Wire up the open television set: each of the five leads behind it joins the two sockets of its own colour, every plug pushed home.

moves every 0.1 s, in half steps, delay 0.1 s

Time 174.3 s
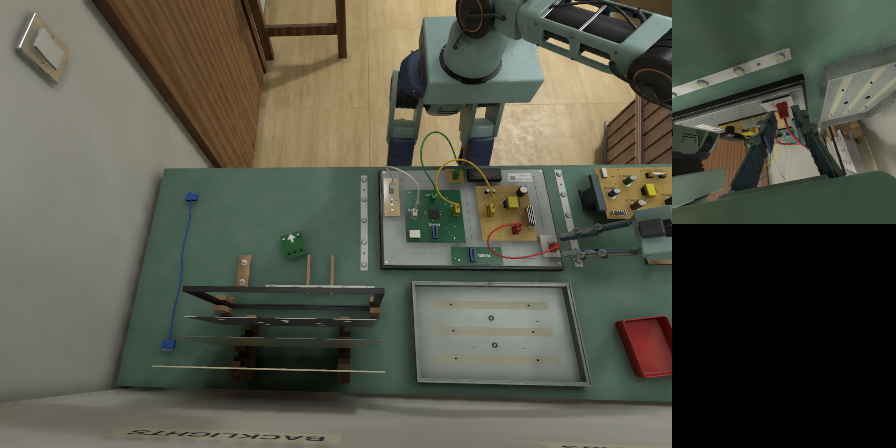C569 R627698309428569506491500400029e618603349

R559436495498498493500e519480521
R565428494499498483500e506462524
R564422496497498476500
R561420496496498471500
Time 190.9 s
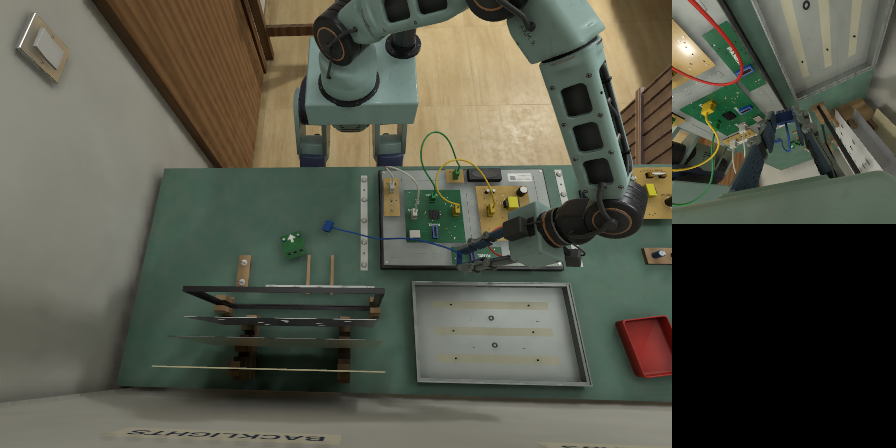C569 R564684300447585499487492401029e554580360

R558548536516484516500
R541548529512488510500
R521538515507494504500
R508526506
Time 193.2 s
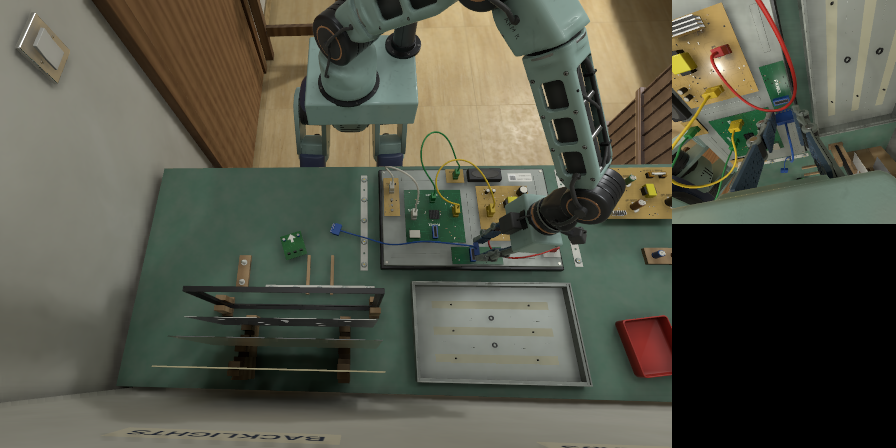C569 R572691307477597500498500400029e543570361

hold
hold
hold
hold
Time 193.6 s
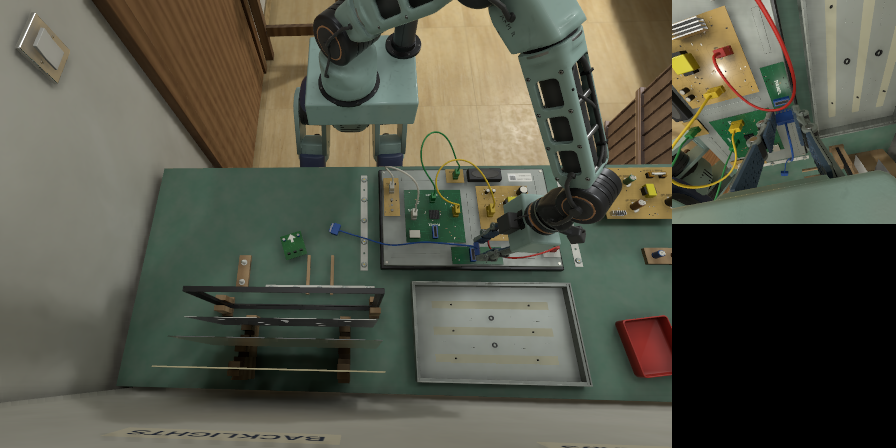C569 R572691307478597501498500400029e543570361

R504508501498502512500
R512516502498502521500
R516522503498500527500
R512522502495500527500
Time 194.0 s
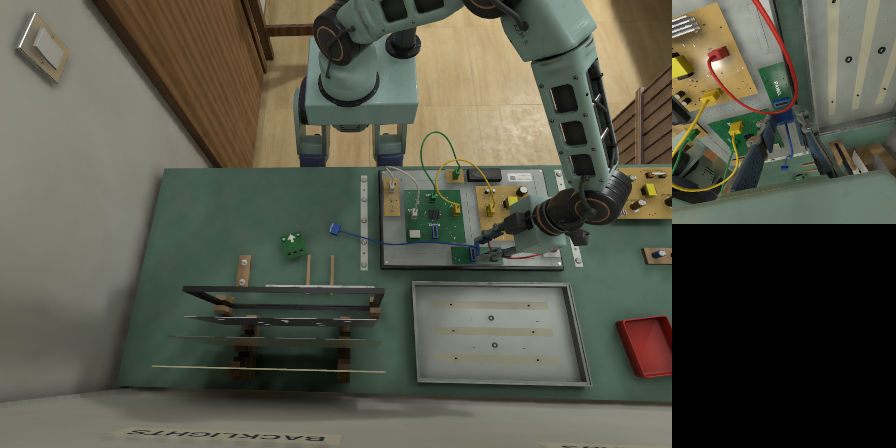C569 R574694307465594500497499400029e551577361

R507520501495500527500
R504520501495500527500
R503520500497500526500
R500518500496500523500
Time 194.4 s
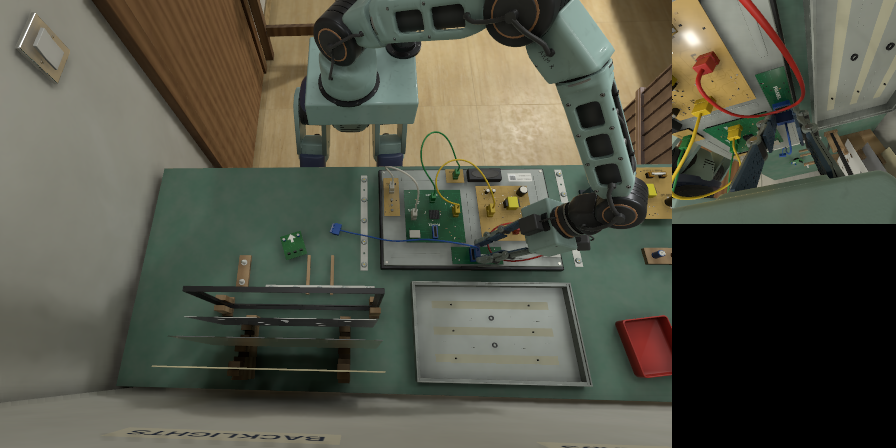C569 R575698307447585497497495400029e562589361

R500516500497500516500e519536495
R500512500e505516494
R494506500e498502496
R492506501e496494499
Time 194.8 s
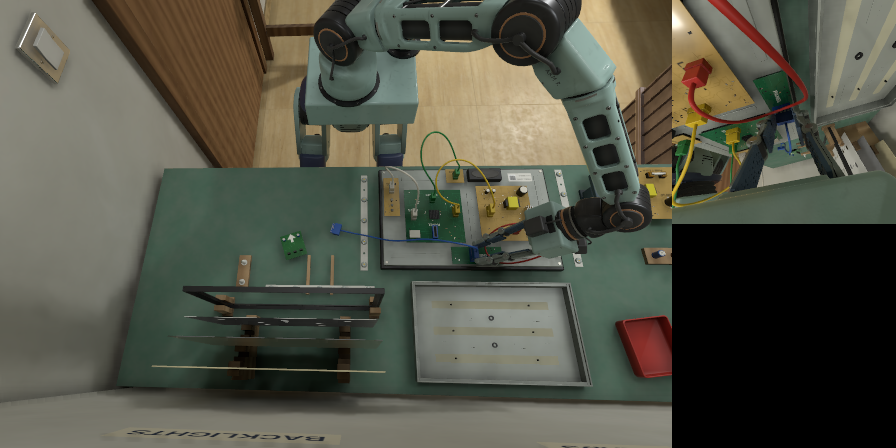C569 R575700307441581496498493400029e565594361

R495506503501500498500e498498499
R498508506504502498500
R497512503508502499500
R498516499511500499500
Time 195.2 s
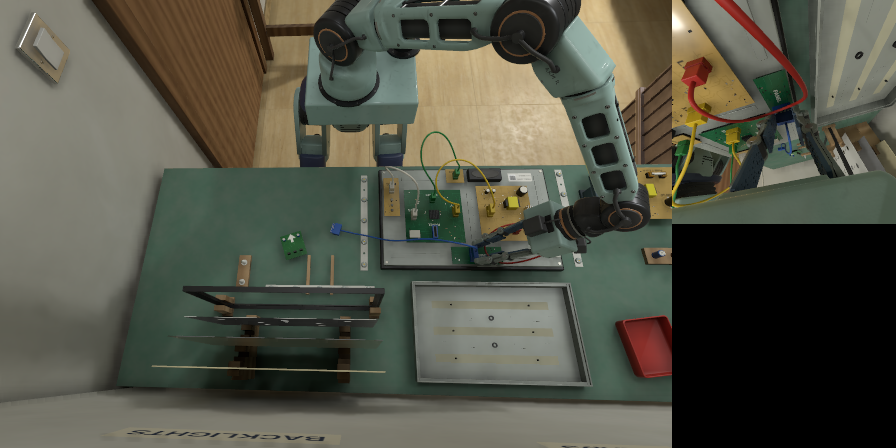C569 R575700307442581497497495400029e564594360

R497516497508500499500
R497512497
hold
hold
R496518499
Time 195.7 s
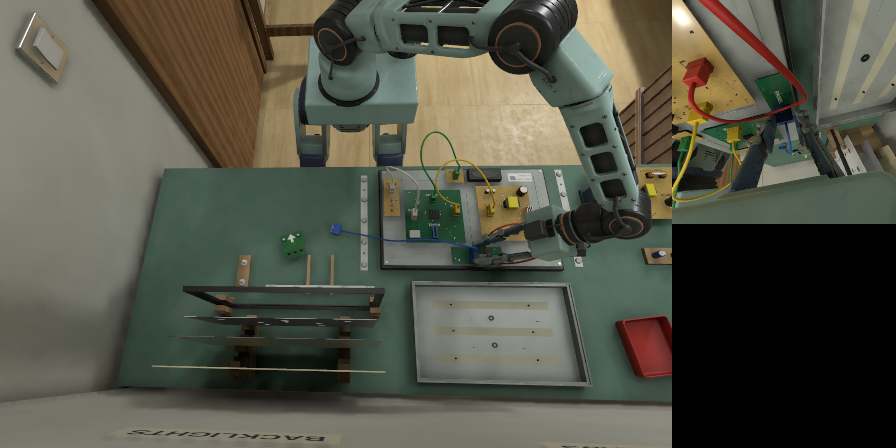C569 R575701307441581500497498400029e564596358

R496522499
R494524500
R493524499
R493526499
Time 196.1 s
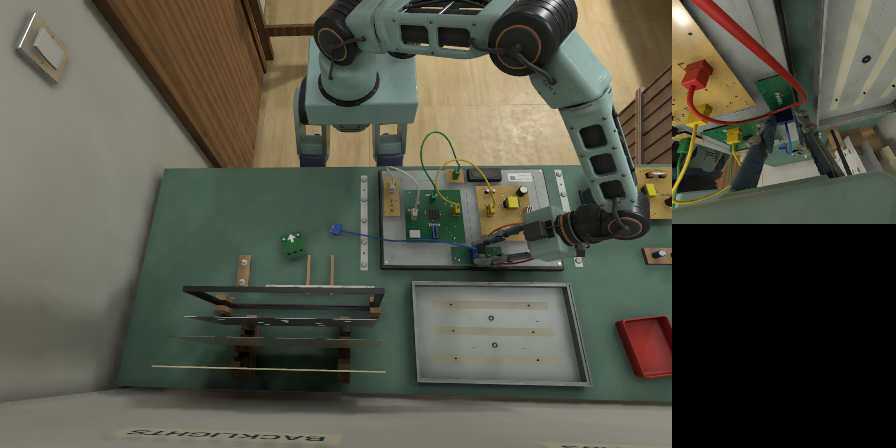C569 R575702307441581500497498400029e565597358

hold
hold
R497512500
R498500499
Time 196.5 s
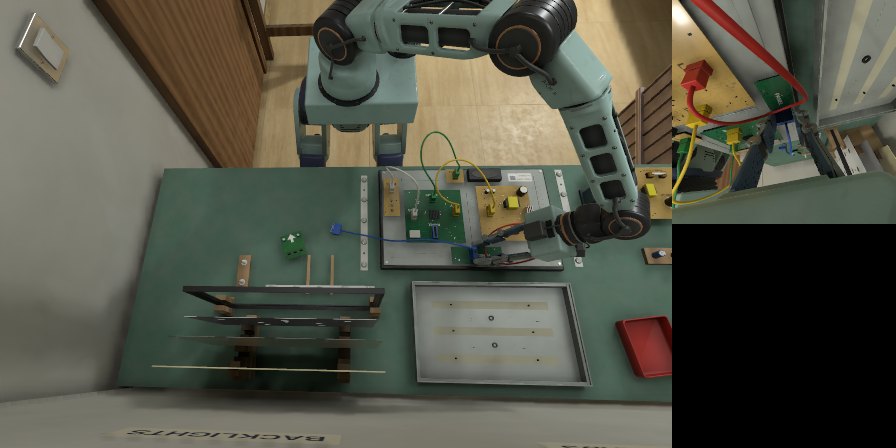C569 R575702307441580500497498400029e565597358

R500498500
R500496500
hold
hold
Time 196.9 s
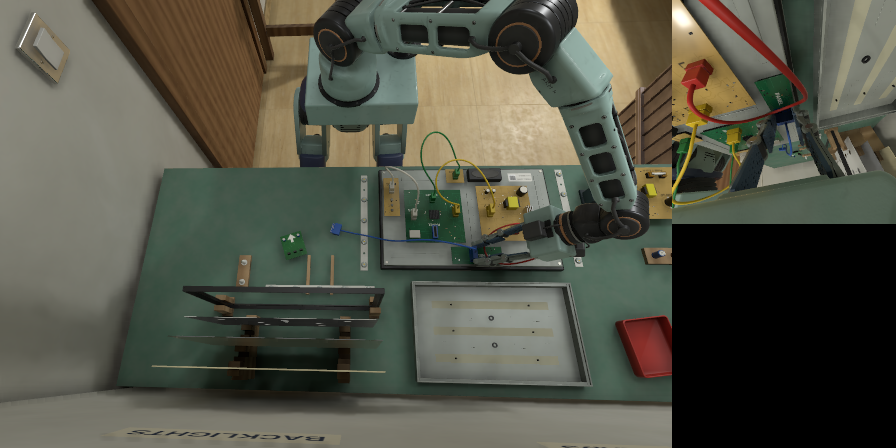C569 R575702307442581500497498400029e564595359

R498504499
R497512500
R497518500
R496524499
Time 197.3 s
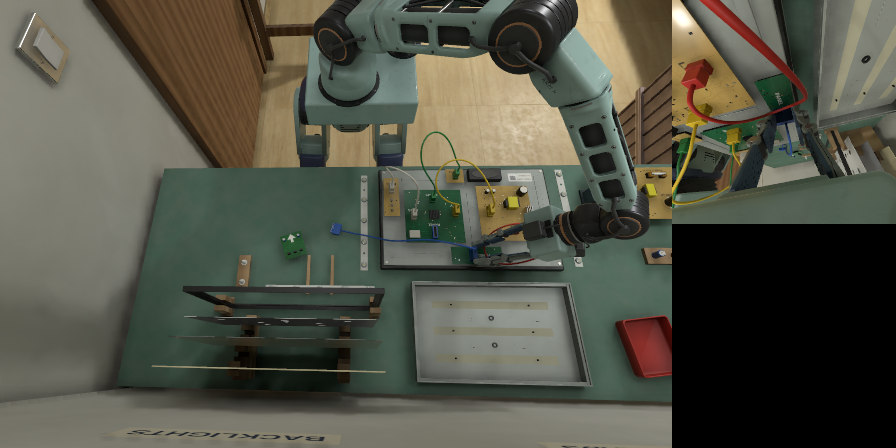C569 R575702307441581500497498400029e565596358

hold
hold
R497512500
R500500500
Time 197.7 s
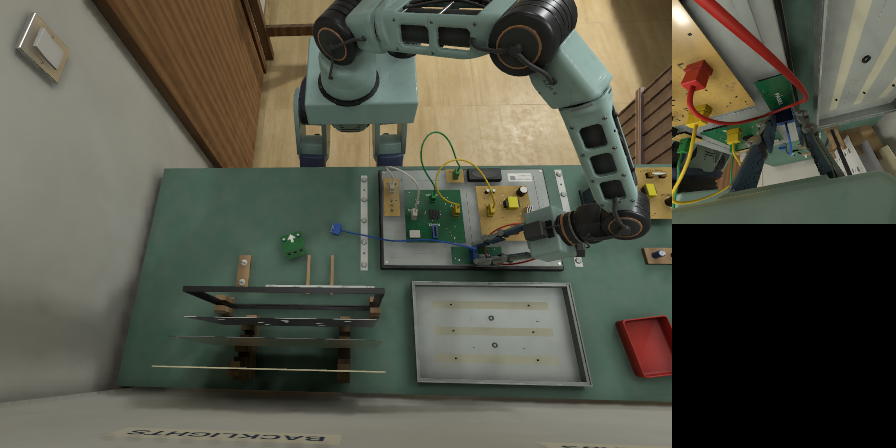C569 R575702307441581500497498400029e565597358

R500496500
hold
hold
R501496498502500501513
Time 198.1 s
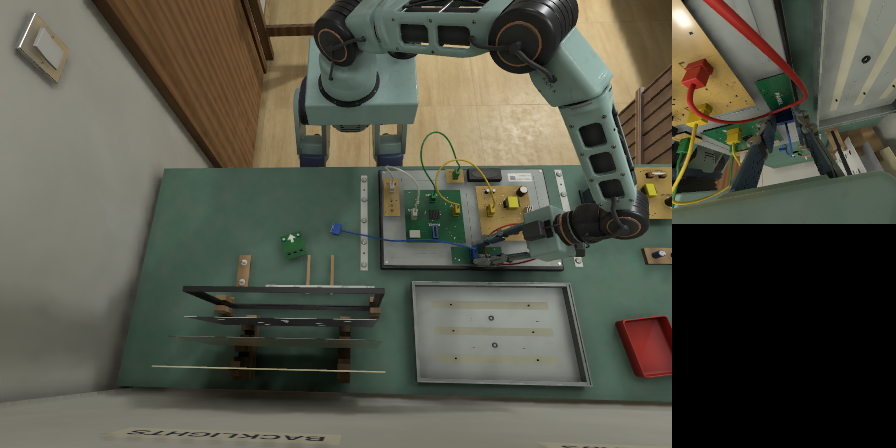C569 R575702307442582500497498400029e564595359

hold
hold
hold
R504492501
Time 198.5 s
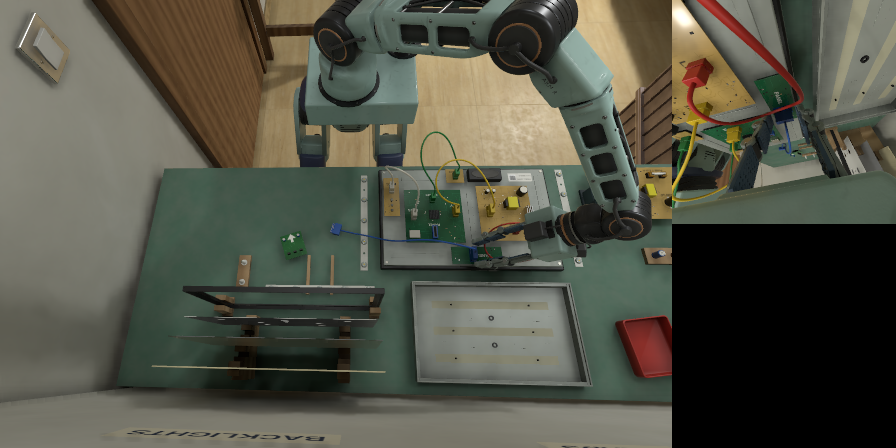C569 R575701307442581501497499400042e564596358

R514476502
R527456499498500499500
R540440499498500496500
R547426500499500492500
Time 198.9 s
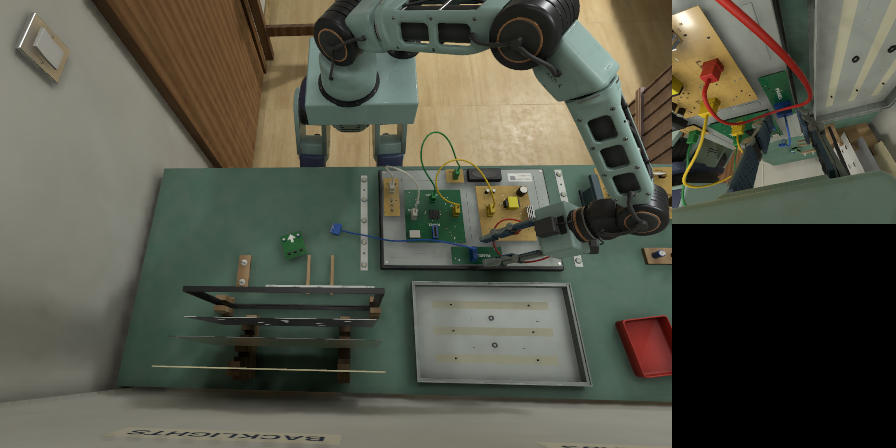C569 R580693307443582500497498400042e564593360

R551414501499498483500
R550406500498498475503
R546402502496498468500
R539400504496498465500
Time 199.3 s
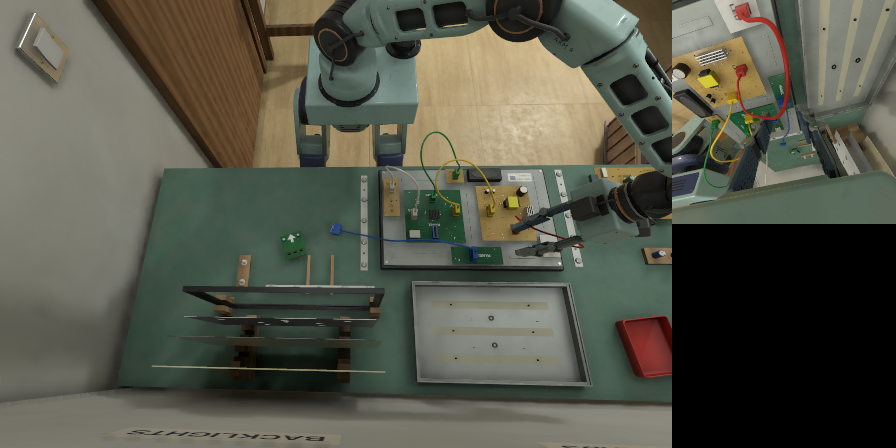C569 R591673307458591498498497400045e558581364

R533396504497498463500
R523402504499494467500
R510414503499490473500
R499434504499484483500
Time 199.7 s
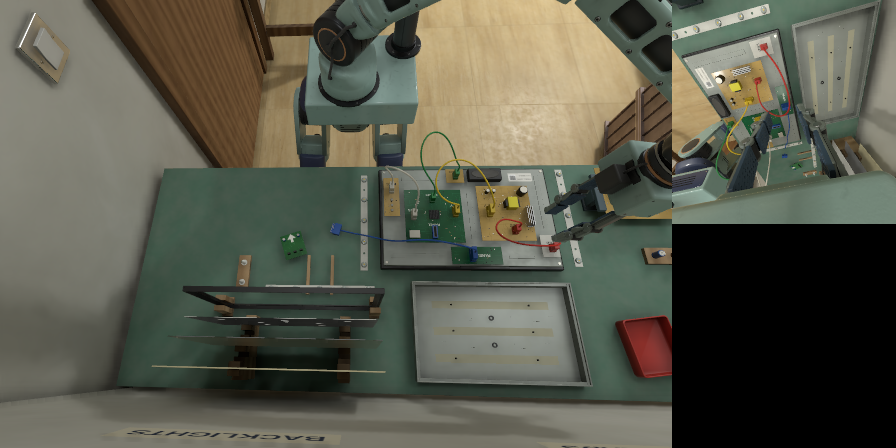C569 R596652308481598494502495400045e545566370

R485454506501474493500
R475472505503468503500
R469480505502464507500
R466484506504464508500
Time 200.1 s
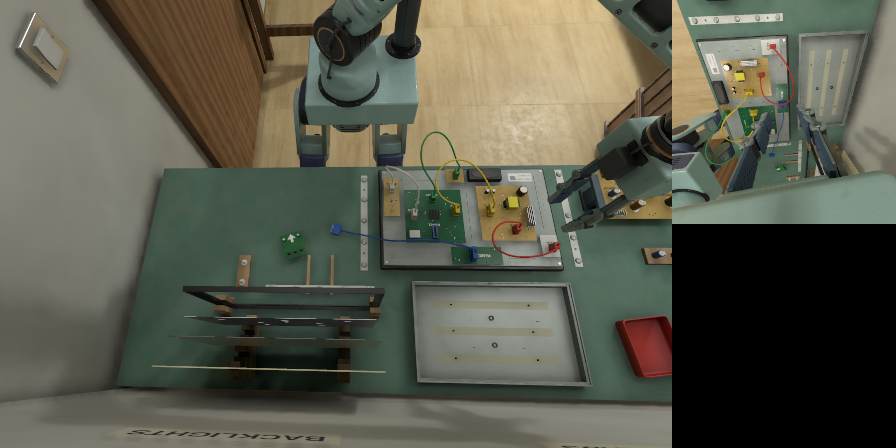C569 R591644310484598491524496403045e538560374

R461486506505464509500
R456490505504464511500
R455490507504462511500
R454490508505464512500
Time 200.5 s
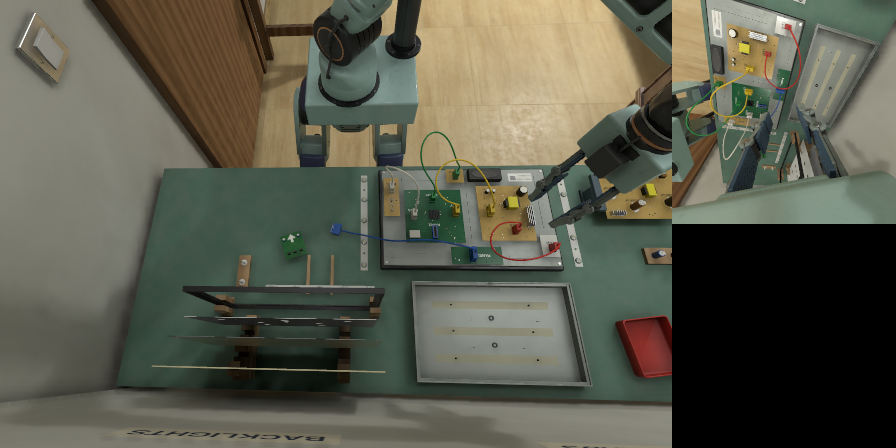C569 R582641311479597489550501414045e533556376

R451494508507466514500
R448496509507466514500
R447498510507466514500
R445498509508466515500
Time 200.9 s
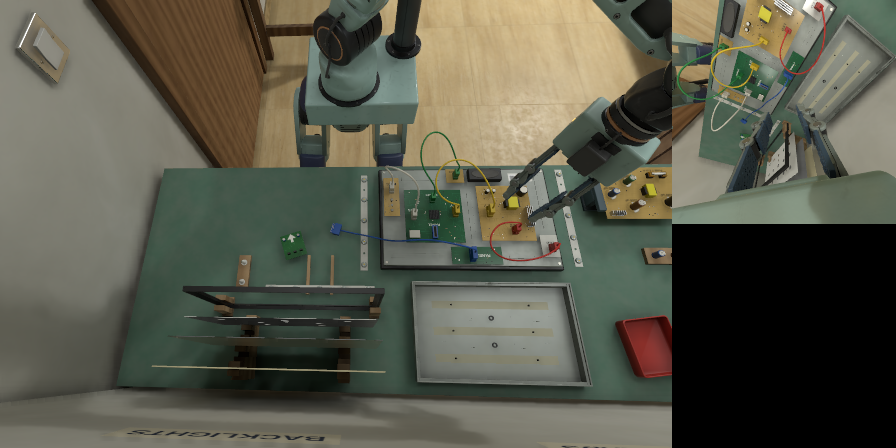C569 R571640313473595487570511430045e528553380

R445502509510468516500
R443504509510468516500
R443506509510468516500
R443508509511468517500
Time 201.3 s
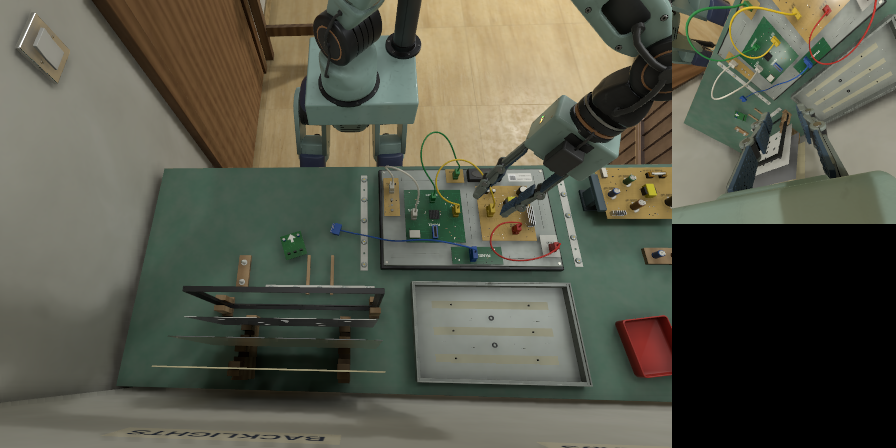C569 R559641315465593486583524450045e523550382

R443510509513468519500
R441512511516470519500
R441514511516472519500
R455512507514480514500
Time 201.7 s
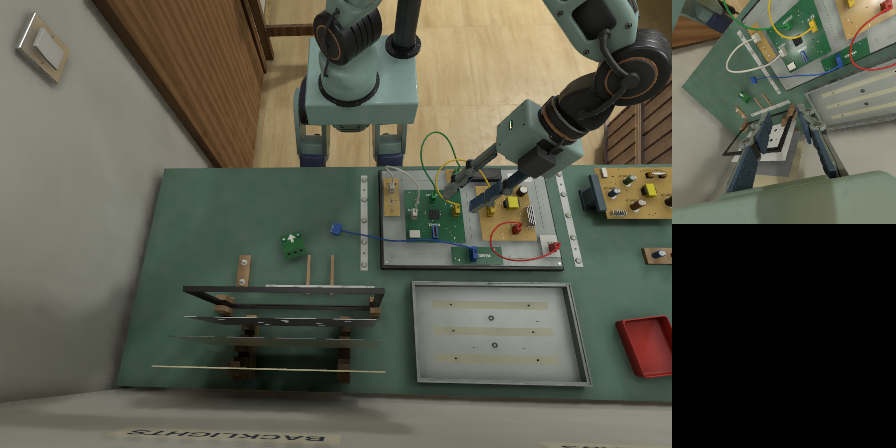C569 R546644317455589487588540473045e520549384

R481506505506490508500
R496502502
hold
hold
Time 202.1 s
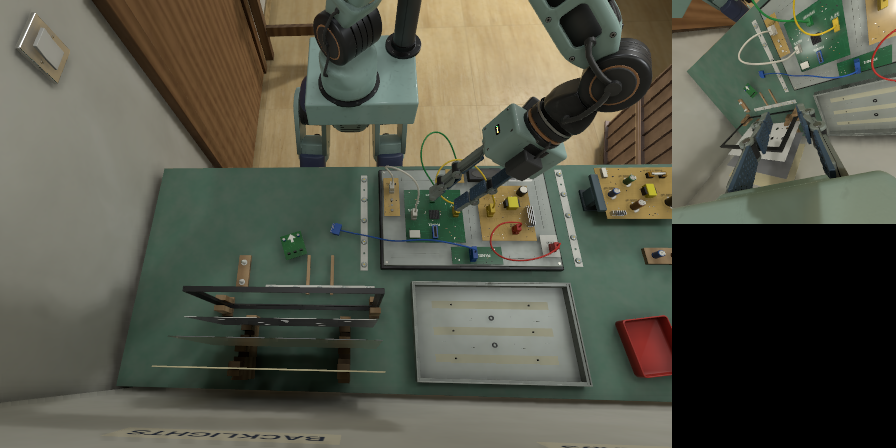C569 R544645317453587487587544478045e520549384

R477510502508488506500
R454518508517478514500
R443522509520474517500
R445524509523474516500
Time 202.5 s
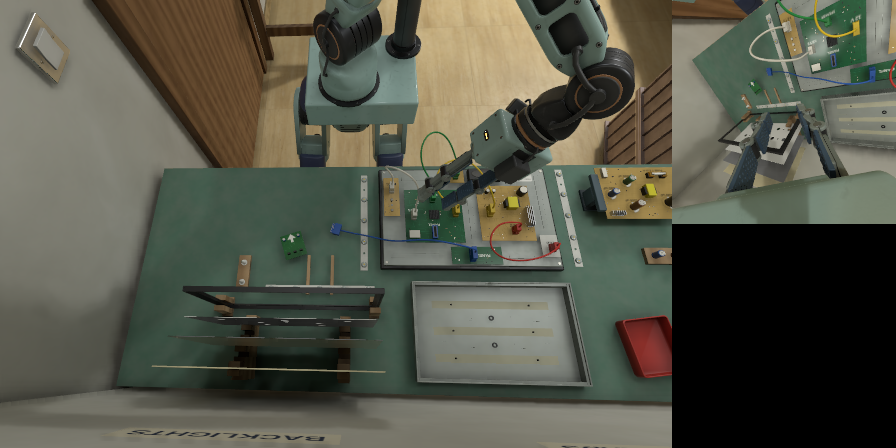C569 R536648319447584489585552494045e519549383

R447524510523474516500
R450526510523476516500
R451528508524478515500
R453532510527478515500
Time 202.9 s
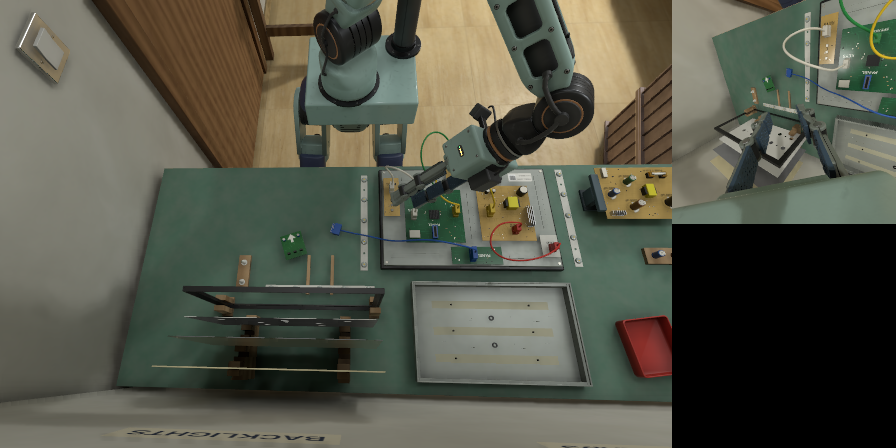C569 R525654321439579493577561520045e520550381

R453534510528478513500
R455534510529478512500
R457536508529480512500
R458538506529480509500
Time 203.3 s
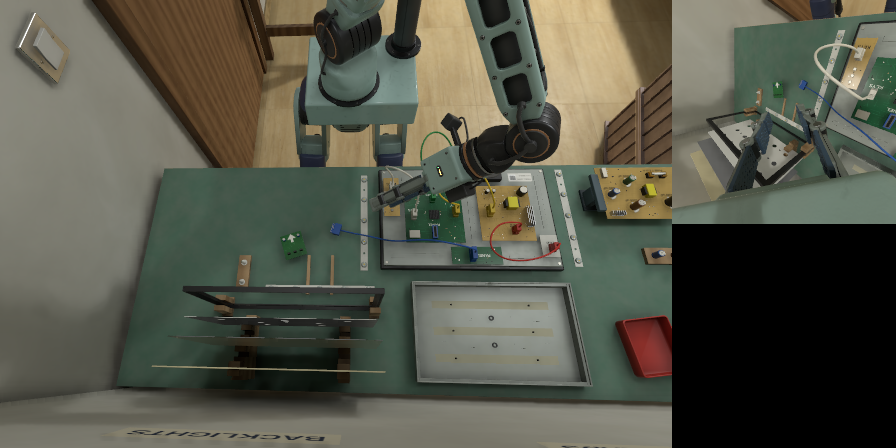C569 R515661322432573500566561544045e521552375

R460540508530480507500
R461540509533482507500
R465542507532482506500
R465546507533482504500
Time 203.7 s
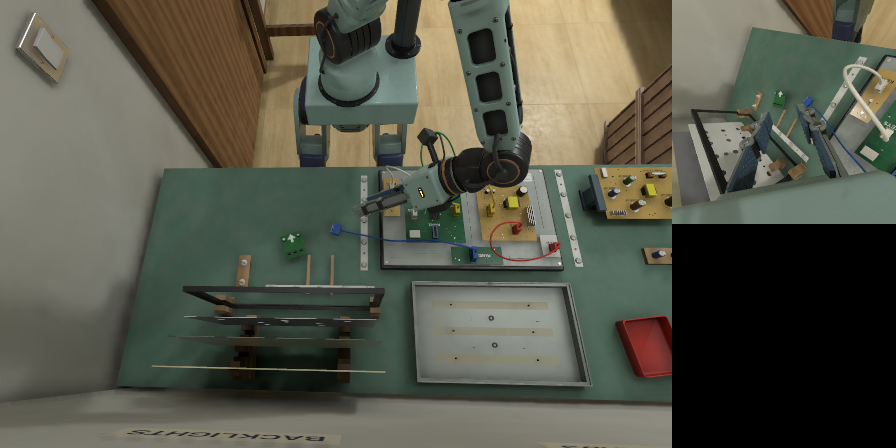C569 R506670324428569507555551567045e523557367

R465548507534484503500
R466552506533484501500
R472552505533484499500
R472556508534484497500
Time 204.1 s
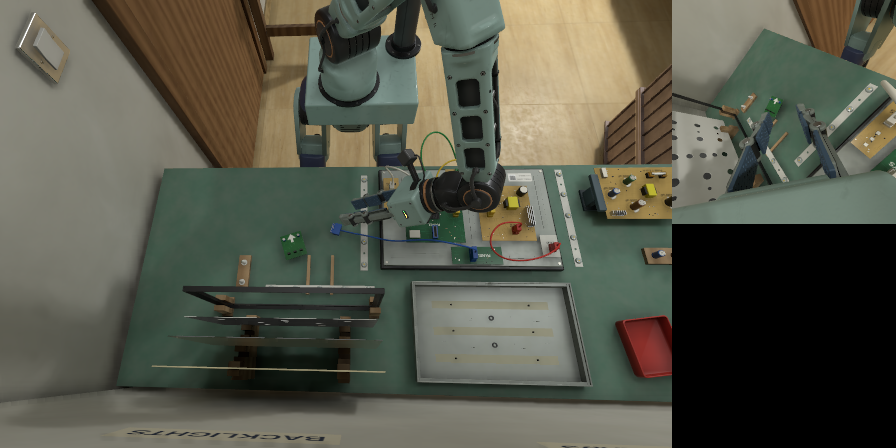C569 R499681325425565515545532583045e524564356

R475560505535486496500
R478562505534486494500e491546443
R481562505529488493500
R483558504524490494500
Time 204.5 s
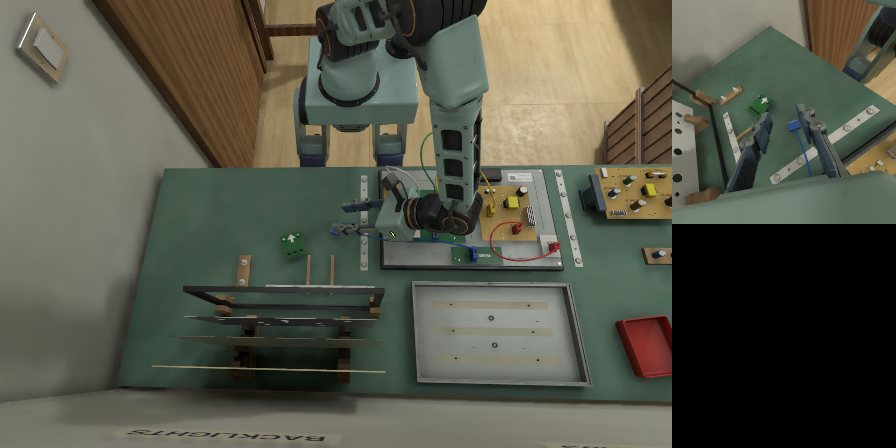C569 R494695326425562524537508593045e523574344

R489544504517494496500
R494530500508496496500
R497516500
R500508500500500500500
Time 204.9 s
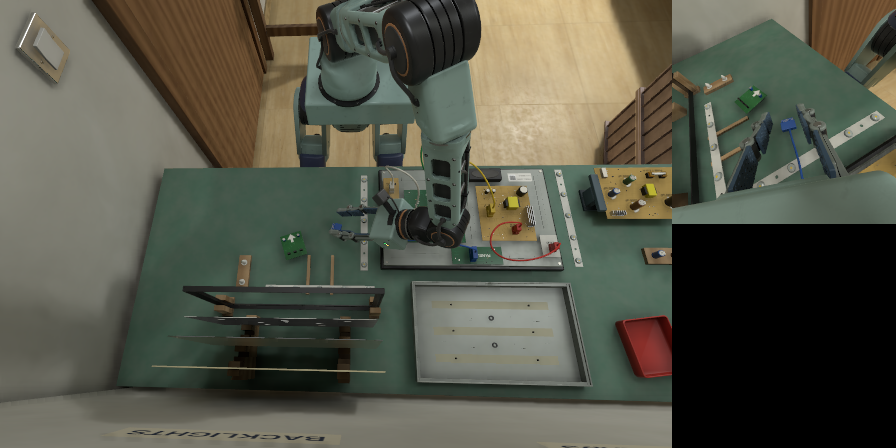C569 R492702327426562526533500594045e523579339

R500504500
hold
hold
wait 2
R499518502500498497494
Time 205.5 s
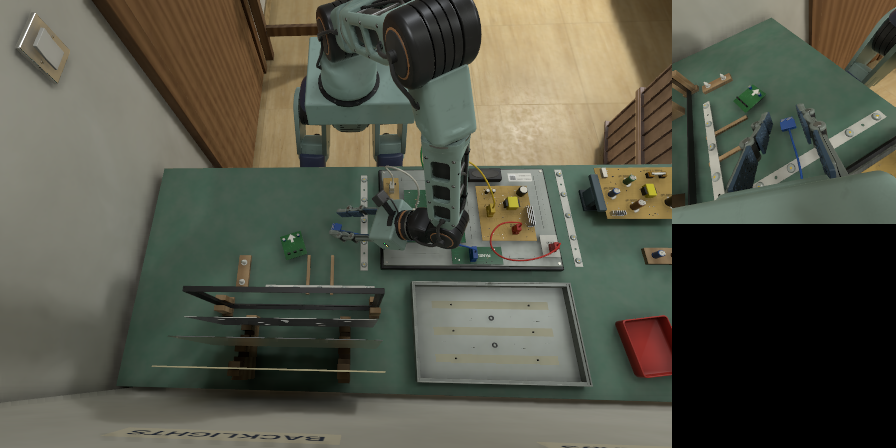C569 R492703327426561527534500594045e524580339

R495536503498496496500
R493540502500496497500
R496536502498496499500
R499526502498498499500
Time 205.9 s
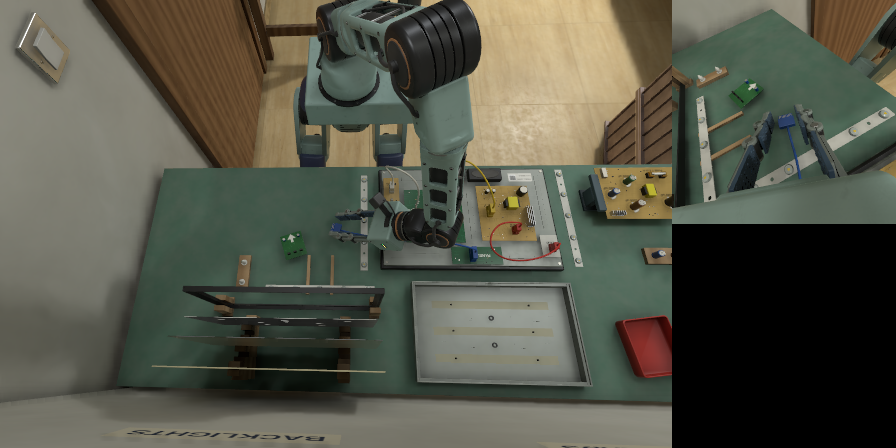C569 R491709327426563525531500595039e525584336

R500516500
hold
R500502500
R500500500500500500481
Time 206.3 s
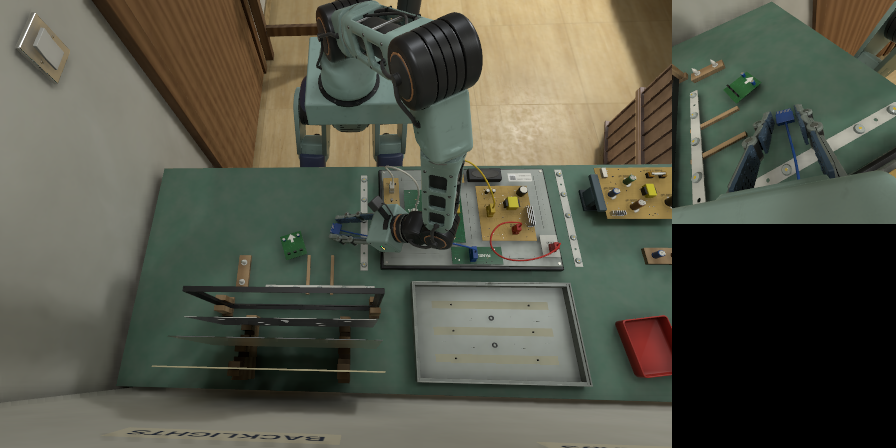C569 R491712327426563524531500595039e525586335

hold
hold
hold
hold
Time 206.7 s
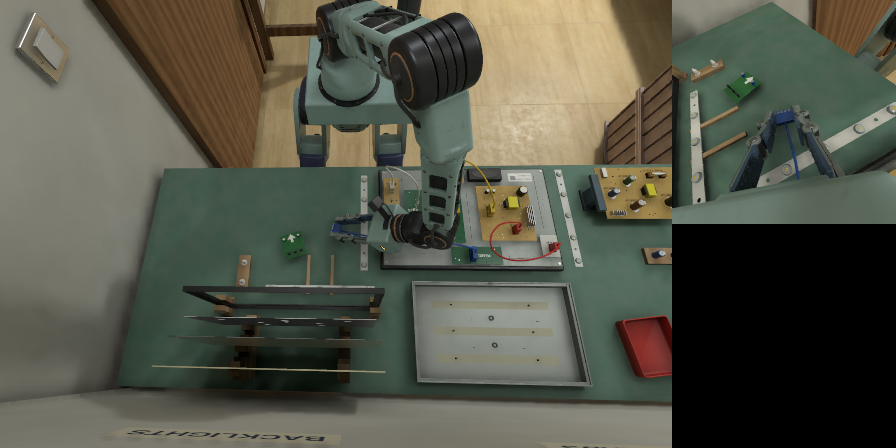C569 R491712327426563524531500595029e525586335

hold
hold
hold
R503480497500500497500
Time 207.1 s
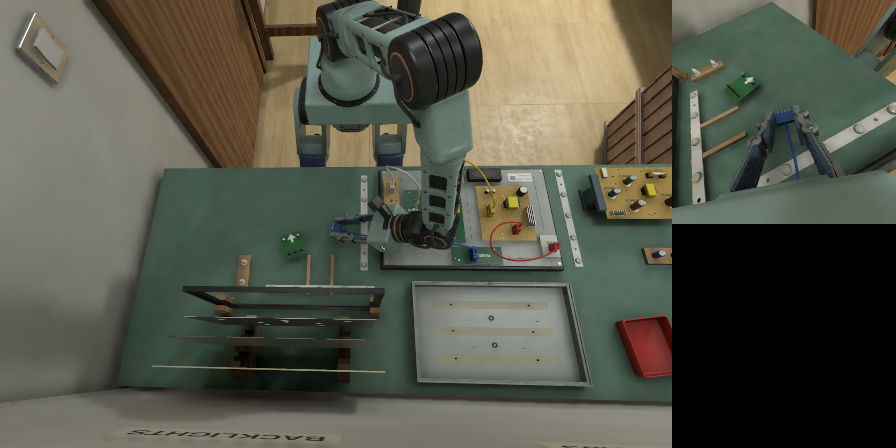C569 R491712327426563524531500595029e525586335

R505458491500498494500
R512436479497498487500
R521420468497498482500
R528410461497498476500
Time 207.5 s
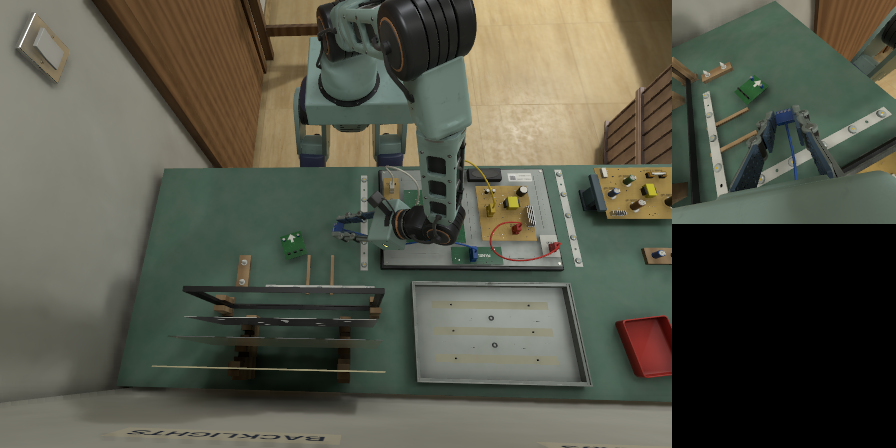C569 R494700323432570522529499596029e519574343

R535408456496496473500
R539412454495496472500
R546412452493496468500
R550418459494496466500
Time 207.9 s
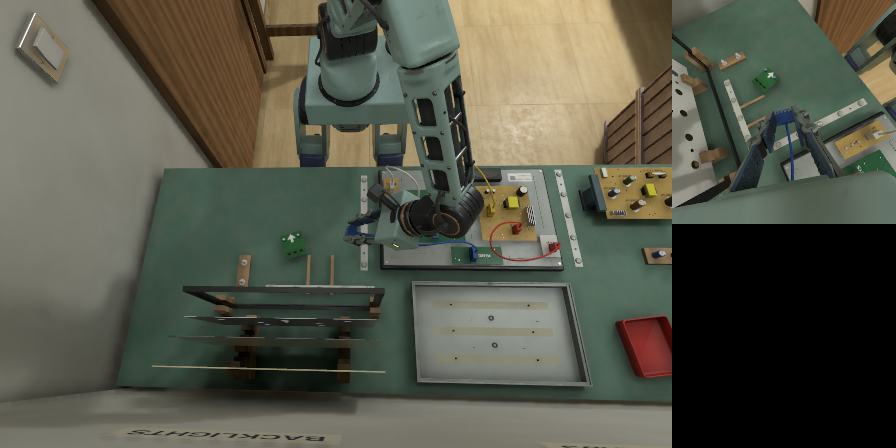C569 R502680313448584517526497597029e509559357

R555424463494494464500
R557438467494494464500
R559450471494494464500
R559462479495496462500
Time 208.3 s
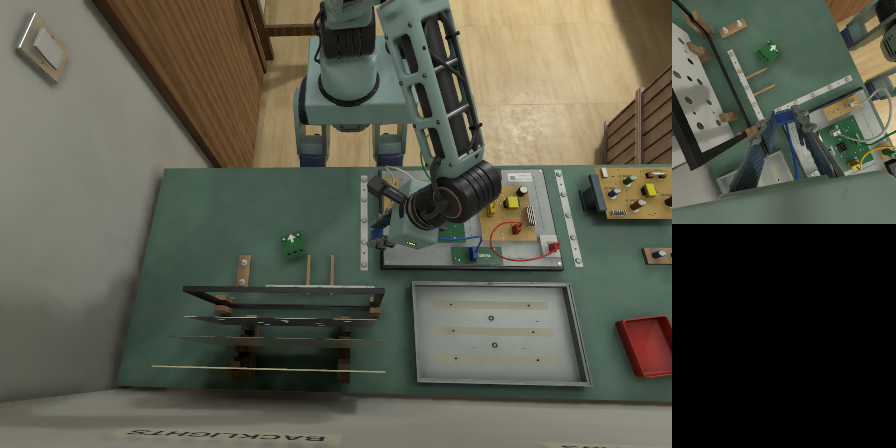C569 R514666306472595511520495598029e503553367

R560472485494496461500
R557486491492496462500
R555500499492496462500
R556510505494494461500
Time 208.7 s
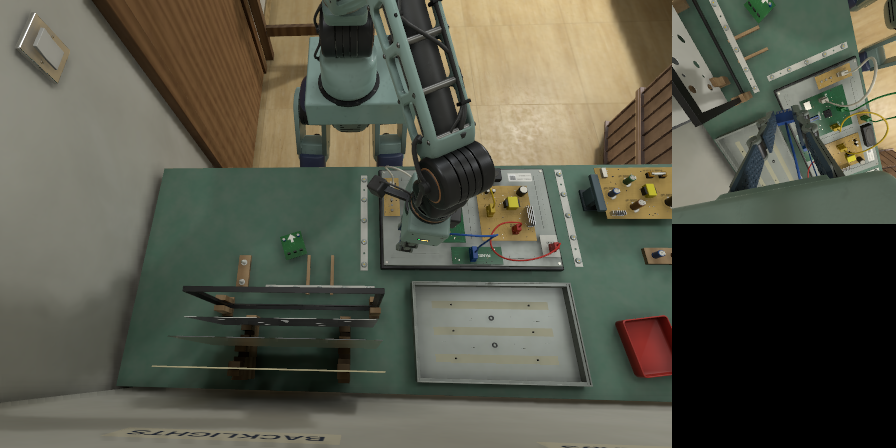C569 R527662305499600506515495599029e499550372

R551520511494494461500
R549534520494494461500
R543544526492496462500
R537556534494496464500
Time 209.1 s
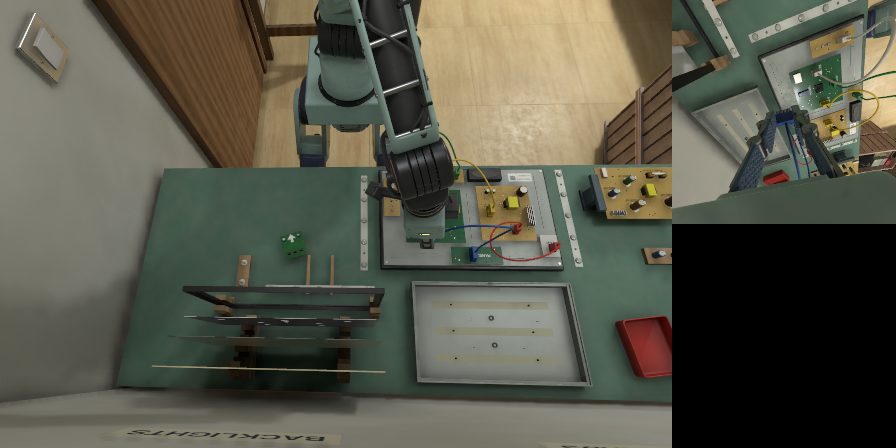C569 R538669308527596501509496600029e494549374

R532568540494496464500
R525580545494496464500
R518582547494496466500
R514580543496496471500
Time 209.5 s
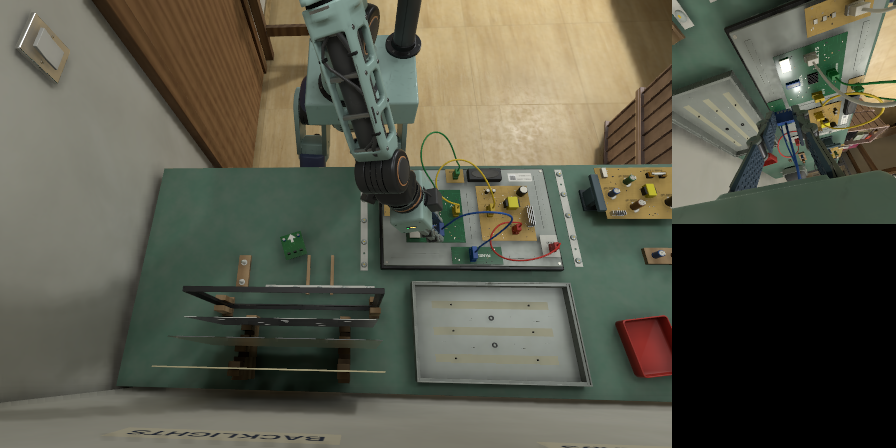C569 R544685317551586499505499600029e480556364

R509570533497496479500
R506550521497498487500
R502530510
R500516503
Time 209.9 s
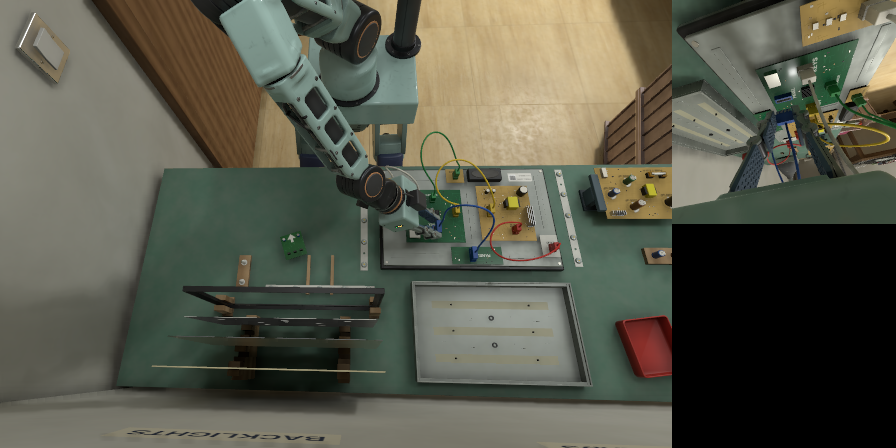C569 R545697322560580498503500600029e464568355

R500508500
R500502500
hold
hold
R500500500
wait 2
R499506502497498500500
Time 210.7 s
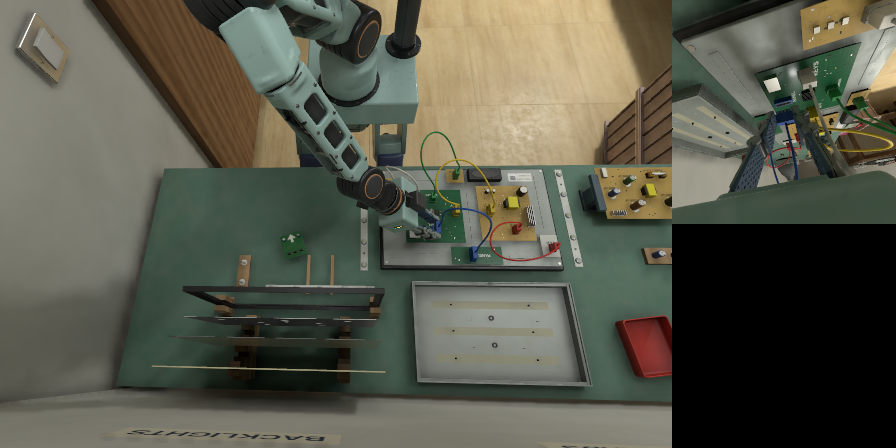C569 R545698322560580498503500600029e464569354

R499510504494498500500
R499512504493500499500
R500512503493500499500
R500512500
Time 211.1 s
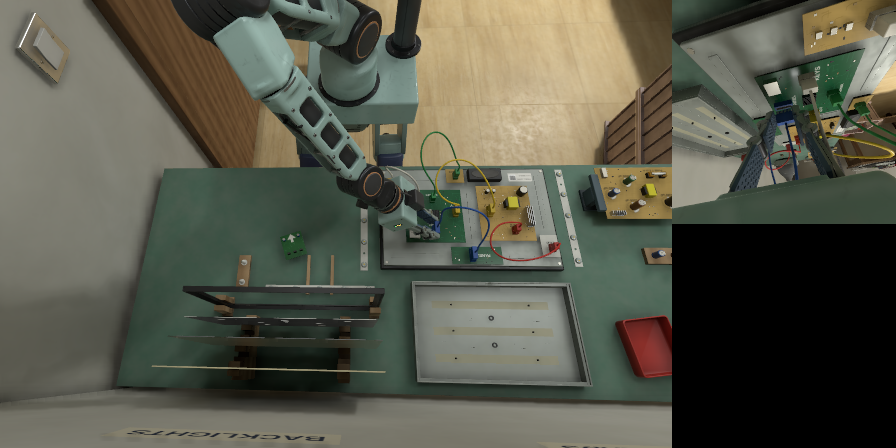C569 R545700323560580495502505600029e460573353

R500512500
R503508500
R507504501
R505502504502500501500
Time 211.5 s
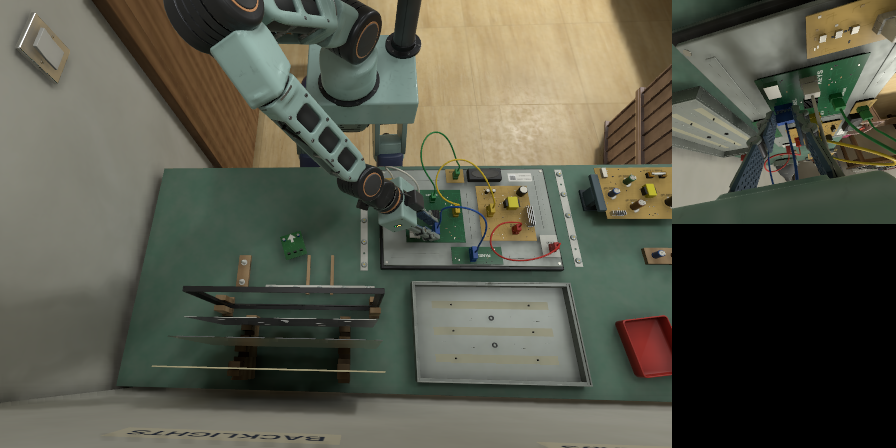C569 R545702323560580494502505600029e459574352

R502504507503500500500
R502508504508500499500
R503512500511500499500
R503510497
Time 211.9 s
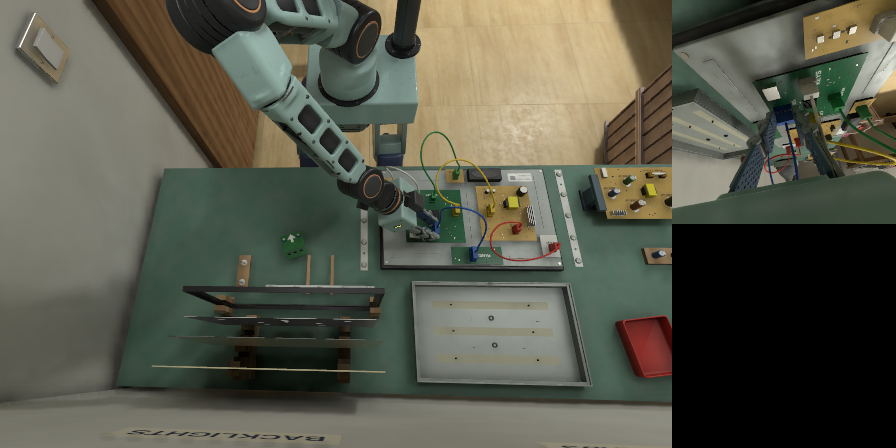C569 R545703323561580498502501600029e461574350

R501506498502500501500
hold
hold
R503510500
R503516500
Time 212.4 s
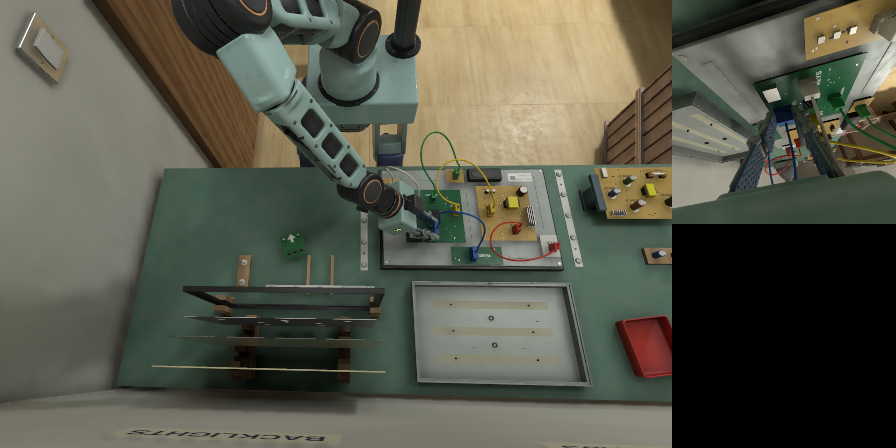C569 R545703323561580499502500600029e461575350

R504518501
R506522500
hold
hold
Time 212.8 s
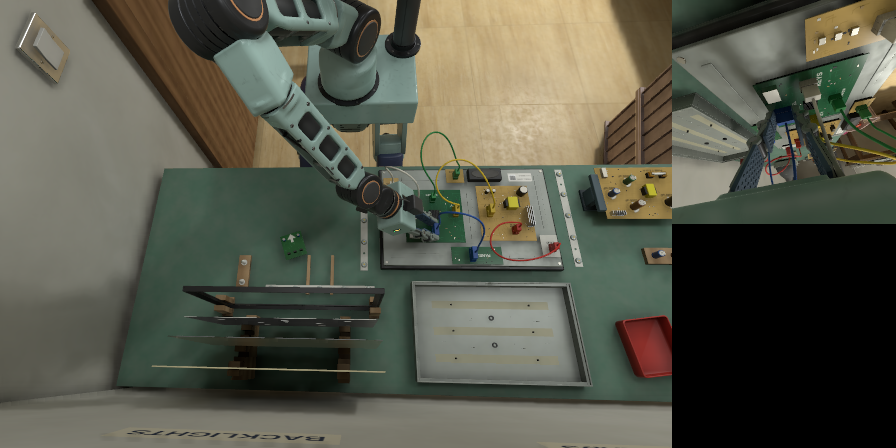C569 R545704323562579498502500600029e460576349

R503510500
R500500500
R500498500
R500496500
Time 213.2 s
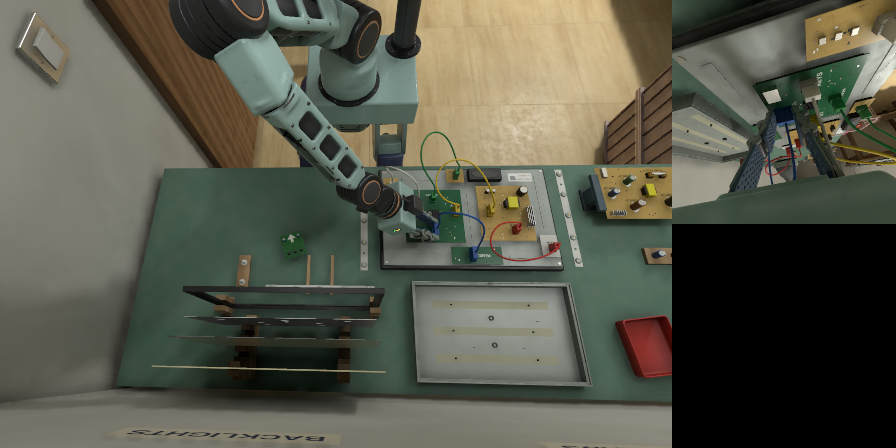C569 R545703323560580499502500600029e461575350

hold
hold
R498496499501500498513
hold
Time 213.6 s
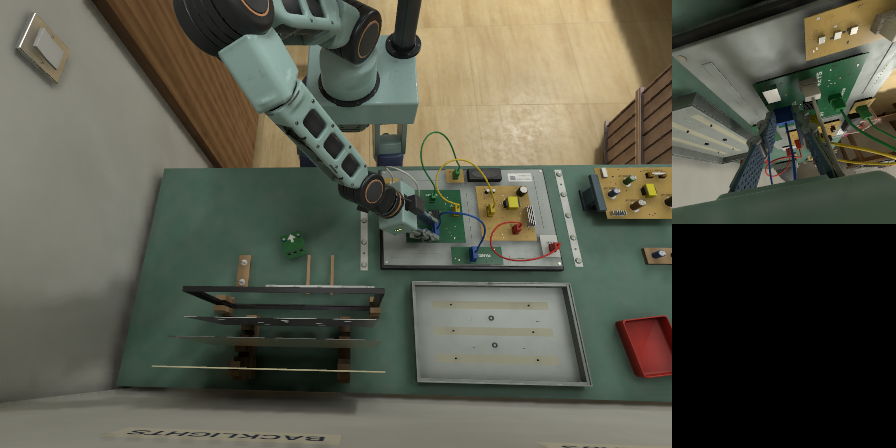C569 R545703323560580499502500600029e462574350

R497498500
hold
R496494502
R489480501
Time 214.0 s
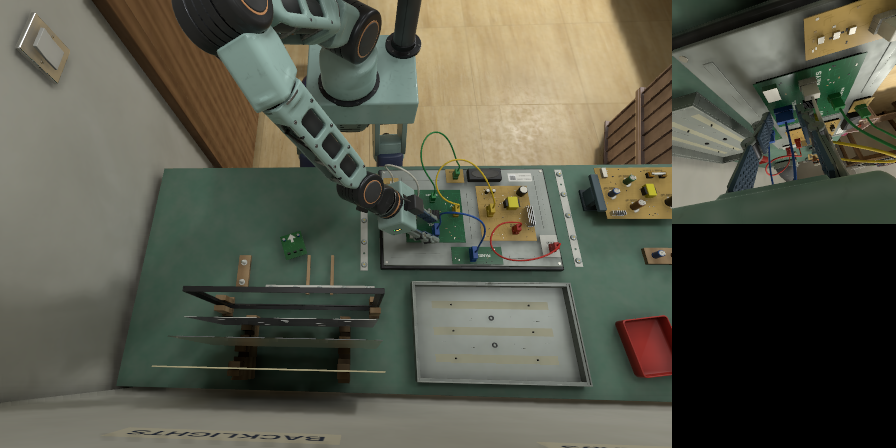C569 R545703323560580499502499600042e462573351

R476462501
R466450500
R457438501
R449430502e522440576
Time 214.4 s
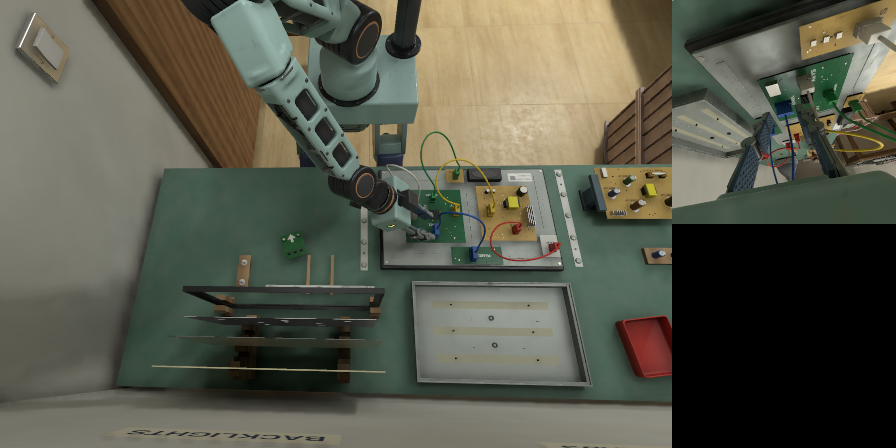C569 R539694323560580499502500600042e463564362

R445428501e528444578
R443426499e529450577
R443422499e535456574
R443424499e538464566
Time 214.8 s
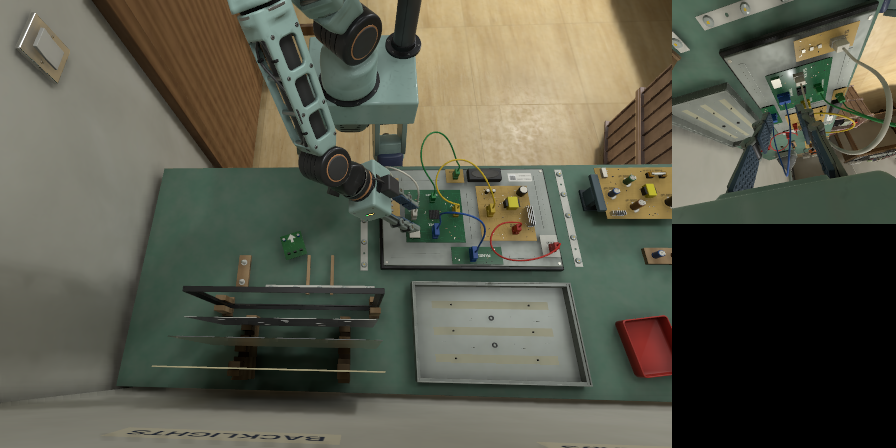C569 R527677323560580499503500600042e470552379

R443426499
R443426499
R453436500
R467456499
